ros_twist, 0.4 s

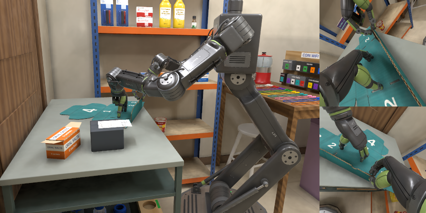R 457 -64 68, -1 13 -99, 100 1 0, 6, tips 14 39 122, 22 60 123, 7 59 123, -10 41 58, -22 40 52. L 534 48 16, 9 -1 -100, -3 100 -1, 90, tips 16 7 124, 24 -100 125, 6 -96 124, -10 -41 64, -22 -40 58. Base. Camera 215 1235 372, 10 -96 -26, -99 -11 2

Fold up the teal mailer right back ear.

right_twist: {linear: {x: 0.091, y: -0.059, z: 0.070}, angular: {x: -0.08, y: -0.14, z: 0.42}}
right_gripper: {position: 0.039}
right_thumb: {thumb_x: 0.002, thumb_y: -0.048, thumb_z: 0.008}
right_index: {index_x: 0.002, index_y: 0.028, index_z: 0.005}
right_middle: {middle_x: 0.000, middle_y: 0.034, middle_z: 0.004}
right_ring: {ring_x: 0.000, ring_y: -0.003, ring_z: 0.010}
right_little: {little_x: 0.002, little_y: -0.001, little_z: 0.010}
left_twist: {linear: {x: -0.001, y: 0.001, z: 0.000}, angular: {x: 0.00, y: 0.00, z: 0.00}}
left_gripper: {position: 0.087}
left_thumb: {thumb_x: 0.000, thumb_y: 0.000, thumb_z: 0.000}
left_index: {index_x: 0.000, index_y: 0.000, index_z: 0.000}
left_middle: {middle_x: 0.000, middle_y: 0.000, middle_z: 0.000}
left_ring: {ring_x: 0.000, ring_y: 0.000, ring_z: 0.000}
left_little: {little_x: 0.000, little_y: 0.000, little_z: 0.000}
cmd_vel: {linear: {x: 0.000, y: 0.000}, angular: {z: 0.000}}
